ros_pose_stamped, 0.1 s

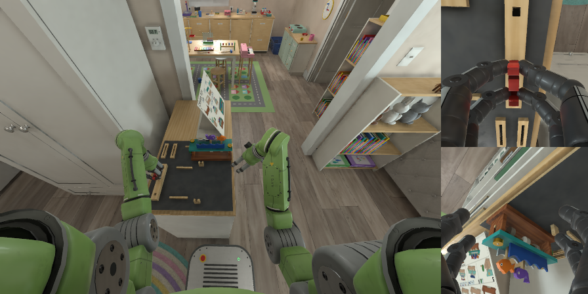R 505 -108 163, 34 24 -91, -71 70 -8, 100, tips 18 -58 147, 18 58 147, -18 58 147, -18 -58 147. L 454 323 99, 0 0 -100, -1 100 0, 5, tips 18 9 146, 18 -12 146, -18 -11 146, -18 10 145. Base. Camera 120 -9 745, 62 2 -78, 2 -100 -1
right_pose: {position: {x: 0.5053, y: -0.1077, z: 0.1626}, orientation: {x: -0.384, y: 0.898, z: 0.046, w: 0.210}}
right_gripper: {position: 0.0997}
right_thumb: {thumb_x: 0.0179, thumb_y: -0.0577, thumb_z: 0.1467}
right_index: {index_x: 0.0184, index_y: 0.0579, index_z: 0.1470}
right_middle: {middle_x: -0.0184, middle_y: 0.0583, middle_z: 0.1470}
right_ring: {ring_x: -0.0184, ring_y: -0.0580, ring_z: 0.1470}
left_pose: {position: {x: 0.4537, y: 0.3233, z: 0.0988}, orientation: {x: 0.003, y: -1.000, z: 0.001, w: 0.002}}
left_gripper: {position: 0.0052}
left_thumb: {thumb_x: 0.0185, thumb_y: 0.0092, thumb_z: 0.1457}
left_index: {index_x: 0.0184, index_y: -0.0120, index_z: 0.1455}
left_middle: {middle_x: -0.0184, middle_y: -0.0108, middle_z: 0.1455}
left_ring: {ring_x: -0.0184, ring_y: 0.0104, ring_z: 0.1453}
base: {forward: 0.0000, left: 0.0000, turn_left: 0.000}

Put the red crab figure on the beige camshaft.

right_gripper: {position: 0.1003}
right_thumb: {thumb_x: 0.0179, thumb_y: -0.0573, thumb_z: 0.1466}
right_index: {index_x: 0.0184, index_y: 0.0586, index_z: 0.1469}
right_middle: {middle_x: -0.0184, middle_y: 0.0584, middle_z: 0.1469}
right_ring: {ring_x: -0.0184, ring_y: -0.0583, ring_z: 0.1469}
left_pose: {position: {x: 0.4583, y: 0.3194, z: 0.1202}, orientation: {x: 0.020, y: -1.000, z: 0.000, w: 0.002}}
left_gripper: {position: 0.0000}
left_thumb: {thumb_x: 0.0184, thumb_y: -0.0187, thumb_z: 0.1282}
left_index: {index_x: 0.0184, index_y: 0.0275, index_z: 0.1188}
left_middle: {middle_x: -0.0184, middle_y: 0.0276, middle_z: 0.1182}
left_ring: {ring_x: -0.0184, ring_y: -0.0275, ring_z: 0.1194}
base: {forward: -0.0002, left: 0.0001, turn_left: 0.000}
